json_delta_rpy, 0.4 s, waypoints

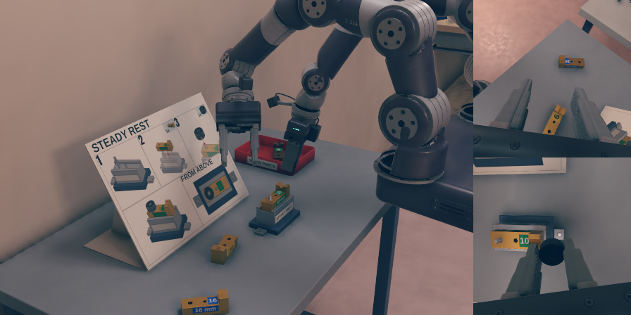R 421 78 132, 19 14 -97, 35 -94 -6, 31. L 370 325 241, -49 52 -70, 74 67 -2, 52. Base. Camera -399 1196 756, 61 -68 -40, -75 -66 0

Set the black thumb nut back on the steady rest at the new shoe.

{"right": {"position": {"x": -12.1, "y": 86.5, "z": -11.9}, "rotation": {"roll": -7.0, "pitch": 9.6, "yaw": 10.2}, "grip": 0.00}, "left": {"position": {"x": -14.1, "y": 71.1, "z": 47.3}, "rotation": {"roll": 0.5, "pitch": -0.1, "yaw": 13.2}}, "base": {"forward": 0.0, "left": 0.1, "turn_left": 0.0}}
